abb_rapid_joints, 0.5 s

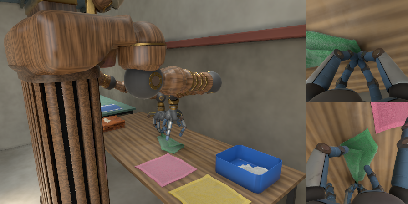R joints -2 84 -105 75 88 -74 -39, 650 189 115, 0 0 -100, -45 89 0, 72, tips 0 -46 179, 145 0 159, 0 46 179, -143 0 161. L joints 54 79 -108 83 81 -70 -33, 723 400 54, 0 0 -100, -42 91 0, 3, tips 0 15 175, 9 2 172, -1 -8 172, -13 -1 175. Torso joints 379. Base. Camera -314 -770 649, 62 76 -22, 77 -64 -4
T_ROB_R: MoveAbsJ [-1.7,83.6,-105.2,74.6,87.7,-73.8,-39.5], vmax, fine, tool0;
T_ROB_R: g_MoveTo 72.4;
T_ROB_R: Set_thumb [0.0,-46.3,179.0];
T_ROB_R: Set_index [144.6,-0.2,158.9];
T_ROB_R: Set_middle [0.0,45.7,178.8];
T_ROB_R: Set_ring [-142.5,0.0,160.7];
T_ROB_L: MoveAbsJ [53.9,79.2,-108.3,82.7,81.0,-70.5,-33.2], vmax, fine, tool0;
T_ROB_L: g_MoveTo 3.3;
T_ROB_L: Set_thumb [0.0,14.6,175.5];
T_ROB_L: Set_index [9.1,1.9,172.1];
T_ROB_L: Set_middle [-1.1,-8.4,172.2];
T_ROB_L: Set_ring [-13.2,-1.2,174.9];
Set_torso [378.7];
Set_base [0.0,0.0,0.0];

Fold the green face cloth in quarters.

T_ROB_R: MoveAbsJ [-5.5,82.4,-106.1,69.0,88.6,-72.2,-50.5], vmax, fine, tool0;
T_ROB_R: g_MoveTo 54.3;
T_ROB_R: Set_thumb [0.0,-36.2,179.0];
T_ROB_R: Set_index [146.7,-0.2,157.5];
T_ROB_R: Set_middle [0.0,36.4,178.8];
T_ROB_R: Set_ring [-145.5,0.0,157.1];
T_ROB_L: MoveAbsJ [53.9,79.3,-108.2,82.8,81.1,-70.6,-33.2], vmax, fine, tool0;
T_ROB_L: g_MoveTo 0.0;
T_ROB_L: Set_thumb [0.0,2.5,167.5];
T_ROB_L: Set_index [-5.2,-0.1,162.5];
T_ROB_L: Set_middle [0.3,6.1,162.9];
T_ROB_L: Set_ring [5.5,-0.2,162.5];
Set_torso [376.7];
